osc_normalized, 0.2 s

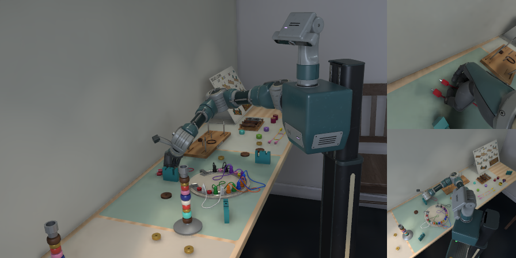R 537 -325 -5, 33 -2 -95, -7 -100 0, 10, tips 18 30 106, 18 65 107, 6 44 74, -10 41 66, -21 39 59. Base. Camera 679 1215 699, -17 -93 -32, -98 20 -6

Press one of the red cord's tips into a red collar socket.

[-0.001, 0.003, 0.014, 0.013, 0.002, -0.002, 0.91, -0.004, 0.026, -0.001, 0.000, -0.027, -0.001, 0.000, 0.000, 0.000, 0.000, 0.000, 0.000, 0.000, 0.000, 0.000, 0.000, 0.000, 0.000]
